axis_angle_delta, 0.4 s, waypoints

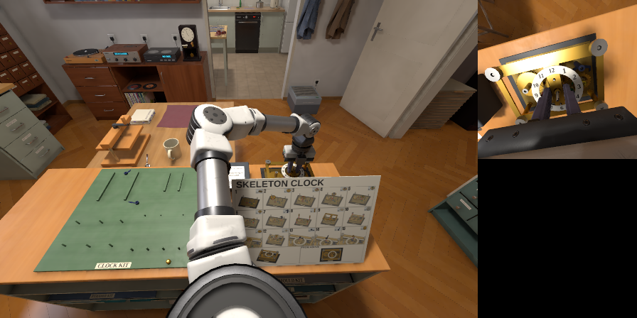R 754 -246 81, -1 0 -100, -1 -100 0, 24. Base. Camera 251 -2 662, 70 -2 -71, -3 -100 0

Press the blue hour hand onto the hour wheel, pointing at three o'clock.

position: 0.0 0.0 1.2; gripper: 3.1
base: 0.0 0.0 0.0
